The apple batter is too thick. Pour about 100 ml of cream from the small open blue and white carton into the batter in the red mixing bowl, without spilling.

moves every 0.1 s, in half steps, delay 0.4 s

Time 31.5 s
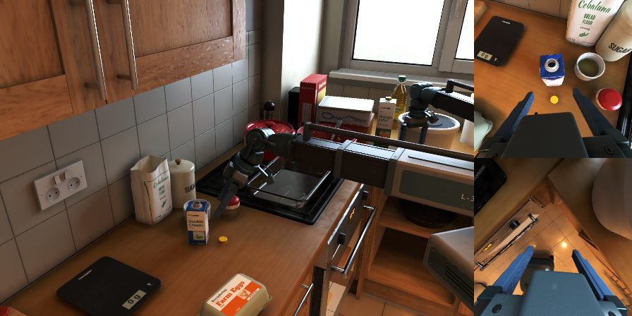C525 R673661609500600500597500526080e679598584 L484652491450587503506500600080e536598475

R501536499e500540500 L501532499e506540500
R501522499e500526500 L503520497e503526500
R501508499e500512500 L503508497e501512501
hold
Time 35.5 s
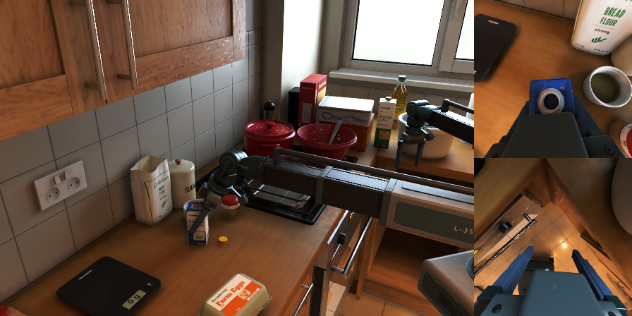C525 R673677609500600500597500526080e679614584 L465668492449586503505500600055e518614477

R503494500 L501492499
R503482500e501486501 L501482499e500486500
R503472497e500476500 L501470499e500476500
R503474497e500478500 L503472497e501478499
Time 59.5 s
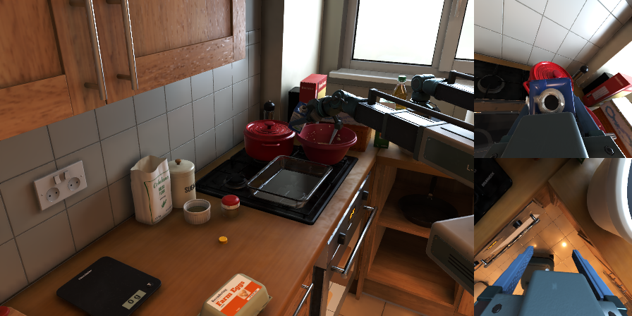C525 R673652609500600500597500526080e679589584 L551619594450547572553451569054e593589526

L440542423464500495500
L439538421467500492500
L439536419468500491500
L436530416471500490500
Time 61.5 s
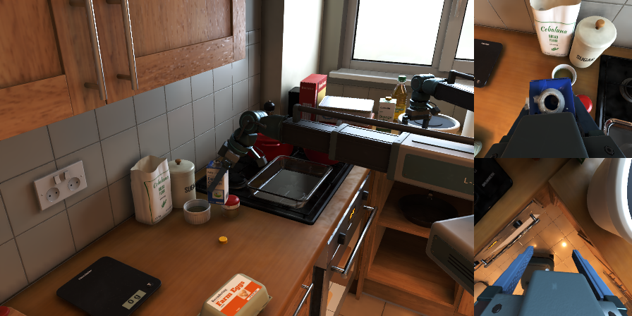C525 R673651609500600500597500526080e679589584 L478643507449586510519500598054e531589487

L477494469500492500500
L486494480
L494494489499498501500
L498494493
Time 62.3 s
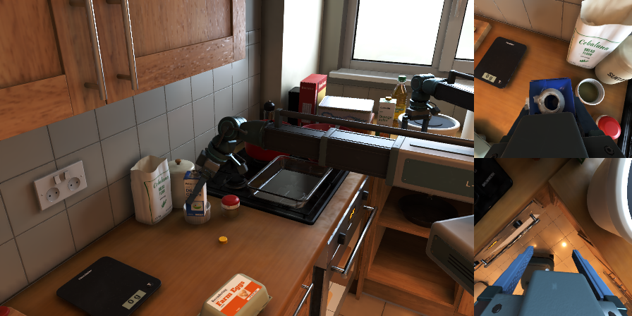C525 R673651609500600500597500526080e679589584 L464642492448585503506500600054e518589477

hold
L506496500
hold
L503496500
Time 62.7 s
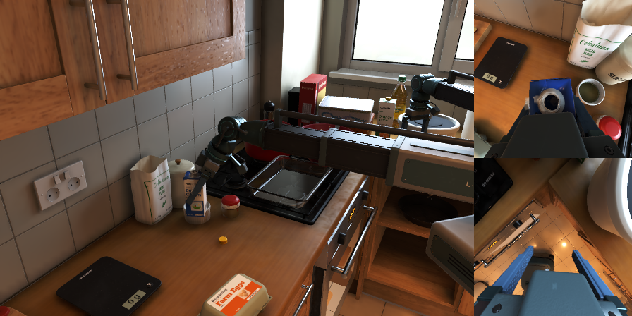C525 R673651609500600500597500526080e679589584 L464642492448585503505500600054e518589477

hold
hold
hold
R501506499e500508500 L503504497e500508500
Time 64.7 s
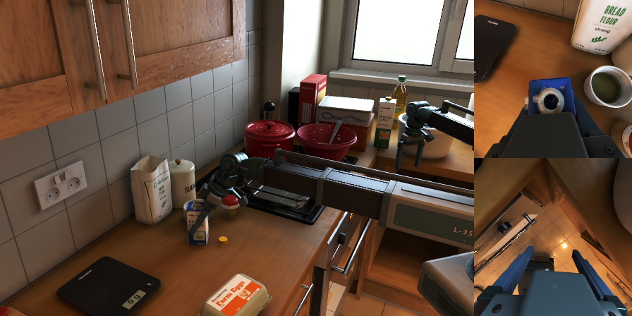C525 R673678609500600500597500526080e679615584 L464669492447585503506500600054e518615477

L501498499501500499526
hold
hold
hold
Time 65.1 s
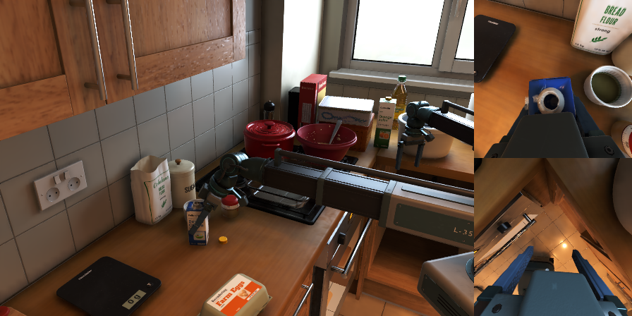C525 R673678609500600500597500526080e679615584 L465669492448585503505500600054e519615477

hold
hold
hold
hold
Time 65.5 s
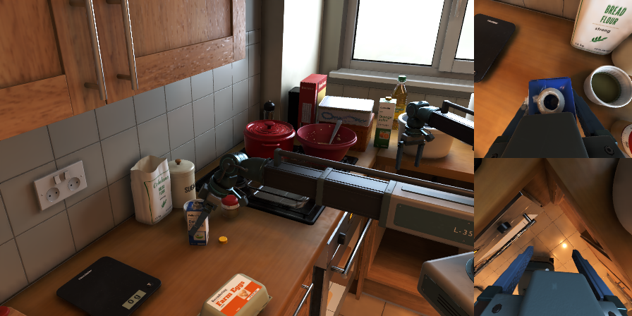C525 R673678609500600500597500526080e679615584 L465669492448585503505500600071e518615477

hold
hold
hold
hold
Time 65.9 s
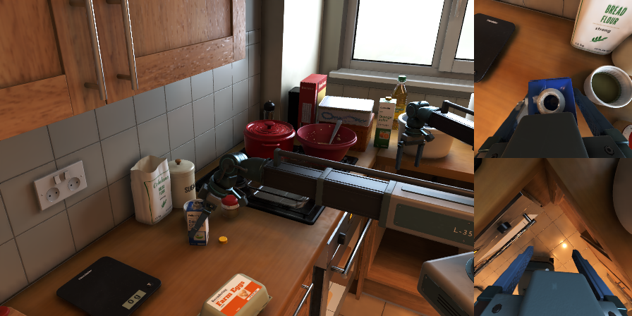C525 R673678609500600500597500526080e679615584 L464669492448586503505500600080e518615477

R501494499 L501494499
R501486499e500490500 L501486499e500490503
R501474499e500478500 L501474499e500478503
R501460499e500466500 L501460499e500466503
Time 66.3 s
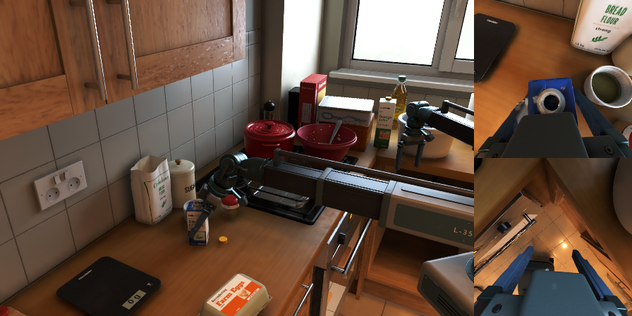C525 R673678609500600500597500526080e679615584 L464669492448586503505500600080e518615477

R501450499e500458500 L503448497e503458503
R503440497e500456500 L504440498e509456502
R503438497e500458500 L503440500e509458502
R503442500e500458500 L501444499e503458503
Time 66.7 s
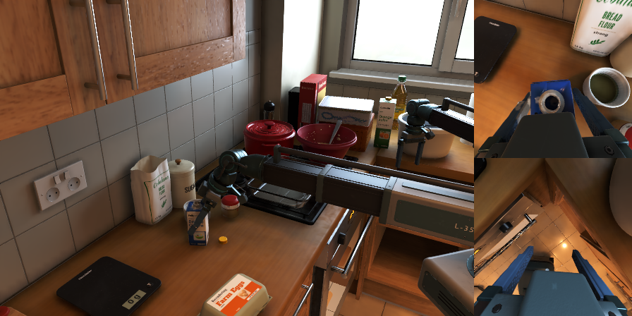C525 R673674609500600500597500526080e679613584 L464666492448586503505500600080e518613477

R501440499e499456501 L501444499e500456503
R501438499e500458500 L501444499e501458501
R501442499e500458500 L501446499e500458503
R501442499e500458500 L501446499e500458503
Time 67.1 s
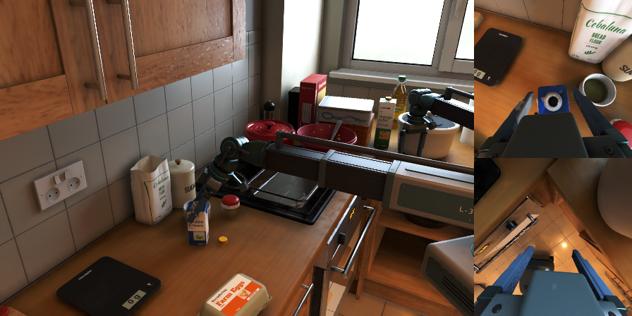C525 R673664609500600500597500526080e679603584 L465655492447585503505500600080e519603477

R501440499e500456500 L503444497e501456501
R501440499e500456500 L503444497e501456501
R503442500e500456500 L501446499e500456503
R503446500e500456500 L501450499e496456504
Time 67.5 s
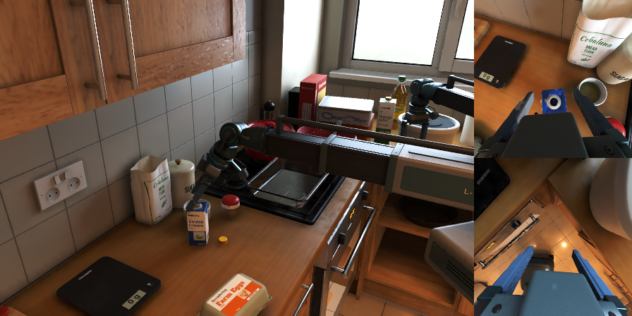C525 R673654609500600500597500526080e679593584 L464645492447585503505500600080e519593477

R503458497e500460500 L501462499e492460503
R503474497e500478500 L501476499e495478503
hold
hold
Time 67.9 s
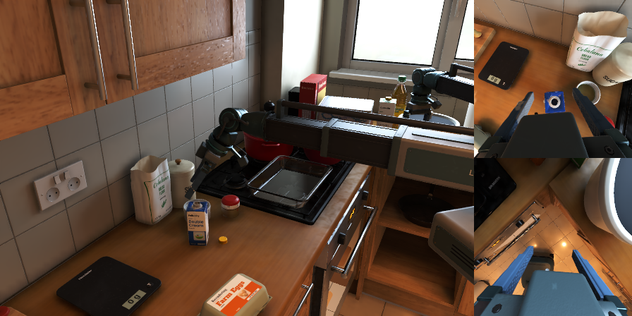C525 R673644609500600500597500526080e679583584 L464635492447585503505500600080e519583477

hold
hold
L503496497
hold
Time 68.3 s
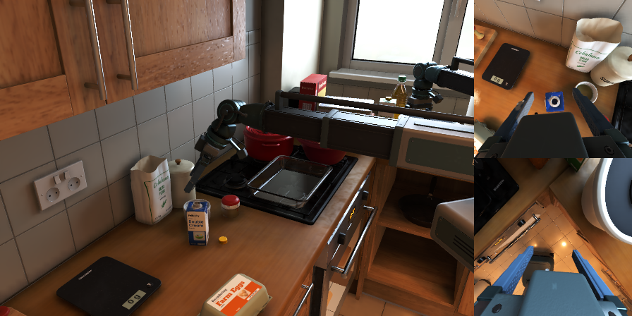C525 R673640609500600500597500526080e679577584 L464631492448586503505500600080e518577477

hold
hold
hold
hold
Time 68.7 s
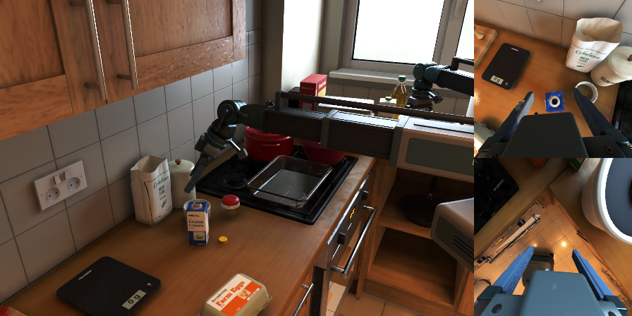C525 R673640609500600500597500526080e679577584 L464631492448586503506500600080e518577477

hold
hold
hold
hold
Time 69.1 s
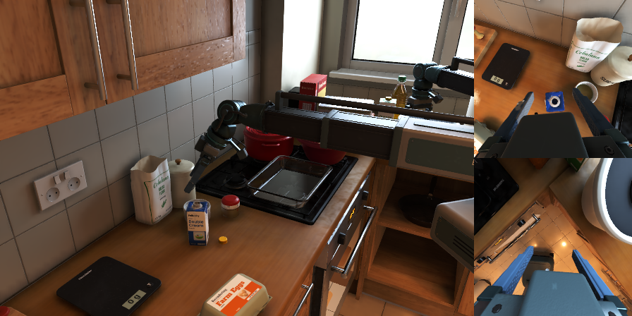C525 R673640609500600500597500526080e679577584 L464631492448586503505500600080e518577477

hold
hold
hold
hold
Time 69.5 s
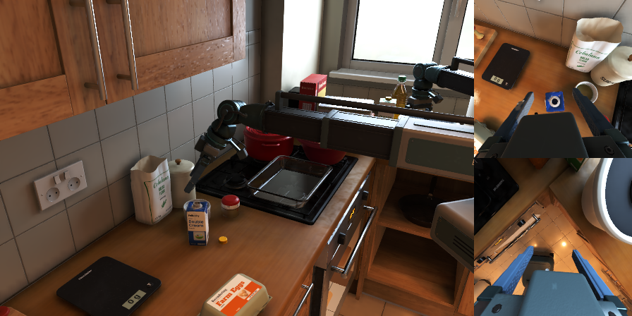C525 R673640609500600500597500526080e679577584 L464631492448586503505500600080e518577477

hold
hold
hold
hold
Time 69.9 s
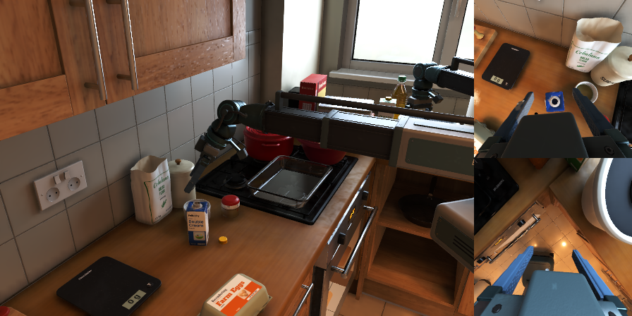C525 R673640609500600500597500526080e679577584 L464631492448586503505500600080e518577477

done
